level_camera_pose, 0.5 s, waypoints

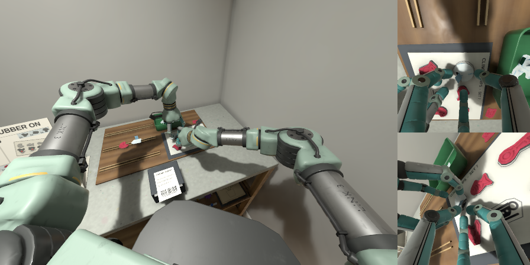R -97 486 498, -48 61 63, 37 79 -48, 12, tips 0 -14 147, 12 7 147, -12 7 147. L -135 482 539, 0 100 0, -77 0 63, 47, tips 0 31 146, 28 -16 146, -27 -16 147. Base. Camera 537, 0 67 74, 100 0 0
R476621374452561563537579452012t500500500i500500500m500500500 L466620385500600500423500563047t500500500i500500500m500500500 B500500500

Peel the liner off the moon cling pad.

R476622375452561563537579452012t500499500i500500501 L466627384500600500421500562047i499500500m499500500
